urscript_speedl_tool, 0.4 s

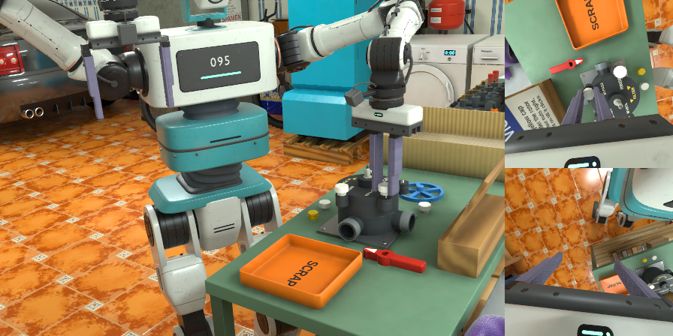R -247 220 1022, 0 100 0, 92 0 40, 128. L 234 408 977, 0 100 0, -68 0 74, 25. Camera 528, -2 34 94, 100 7 0

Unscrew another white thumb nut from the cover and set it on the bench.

speedl(in_tool([0.000, 0.000, 0.000, 0.00, 0.00, 0.00]), a=5) # right
rq_move(0) # right
speedl(in_tool([0.002, 0.007, -0.020, 0.00, 0.00, 0.23]), a=5) # left
rq_move(254) # left
